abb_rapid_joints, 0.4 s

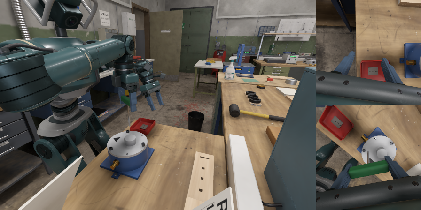R joints 96 43 -81 124 -79 98 36, 349 -134 219, 0 0 -100, 72 -69 0, 79. L joints 64 33 -68 122 -126 93 55, 429 64 132, 37 -17 -91, -41 -91 0, 66. Torso joints 438. Base. Camera 545 -623 443, -15 90 -40, 99 16 0
T_ROB_R: MoveAbsJ [95.9,42.6,-81.1,123.9,-79.3,98.4,36.1], vmax, fine, tool0;
T_ROB_R: g_MoveTo 79.4;
T_ROB_L: MoveAbsJ [63.7,33.2,-68.0,122.1,-125.6,93.4,54.9], vmax, fine, tool0;
T_ROB_L: g_MoveTo 66.1;
Set_torso [437.6];
Set_base [0.0,0.0,0.0];

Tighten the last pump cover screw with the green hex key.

T_ROB_R: MoveAbsJ [93.6,44.6,-78.0,120.5,-80.8,101.5,-17.5], vmax, fine, tool0;
T_ROB_R: g_MoveTo 69.6;
T_ROB_L: MoveAbsJ [63.8,33.2,-67.9,122.2,-125.5,93.5,54.9], vmax, fine, tool0;
Set_base [0.0,0.1,0.0];
